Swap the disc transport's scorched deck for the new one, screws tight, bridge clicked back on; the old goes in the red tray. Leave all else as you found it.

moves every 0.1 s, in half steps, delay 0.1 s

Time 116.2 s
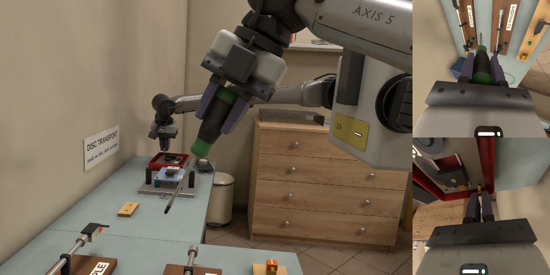C511 R463573552503597526401500511007e537519570 L502515356458591504586541468029e582503308

R505458438
R508474416
R511486399502498500500
R511492391e472494455
R511496389e470494449
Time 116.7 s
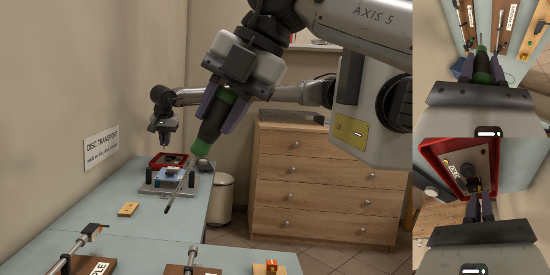C511 R465564532503596527401500510007e533516566 L502515356458591504586541468029e582503308

R511498391
R513506397
R512510407498498500500
R511522425
R512526447
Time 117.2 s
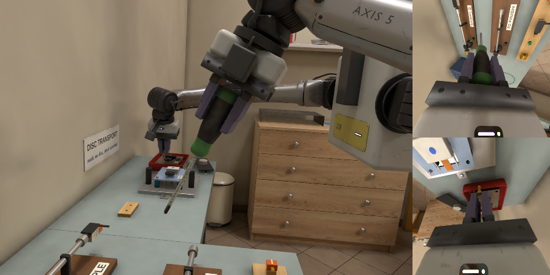C511 R468566506502596526400500509007e526516552 L502515356458591504586541468029e582503308

R511526469
R505518484
R502510492
hold
hold
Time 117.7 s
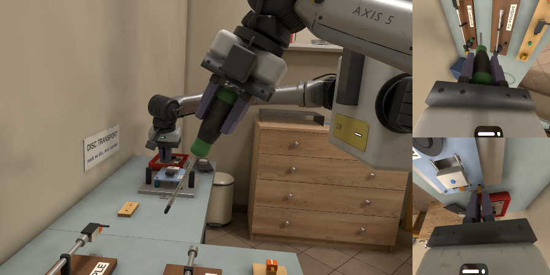C511 R470570499502597526400500510007e524519547 L502515356458591504586541468029e582503308

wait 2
R500500500504500500500
R500500500506500500500
R500502500
hold
R500506502
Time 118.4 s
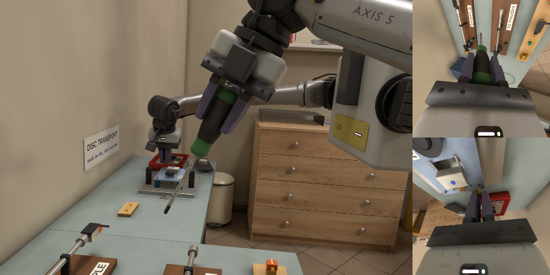C511 R470571499503596528400500509007e524519546 L502515356458591504586541468029e582503308

R500508500
R500512500
R500512498
R500512500
R500508500
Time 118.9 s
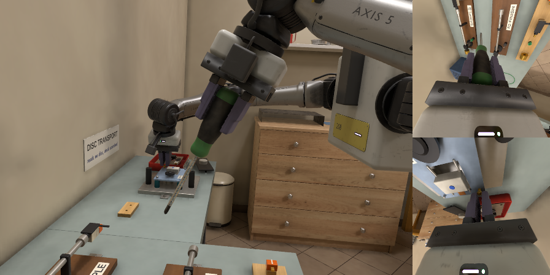C511 R470573499503596528400500509007e524520546 L502515356458591504586541468029e582503308

hold
hold
R500504500500500500510
R500504500500500500506
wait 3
R500500500
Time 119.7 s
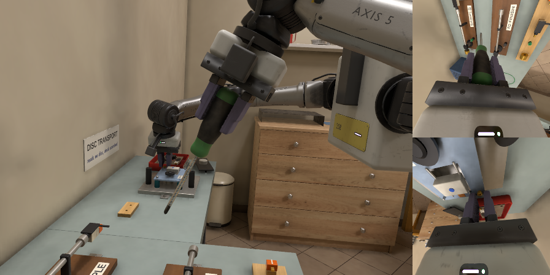C511 R470574499503596528400500509013e524521546 L502515356458591504586541468029e582503308

R498496500
R498490500
R500486500
R500484500
R500486500500506502500
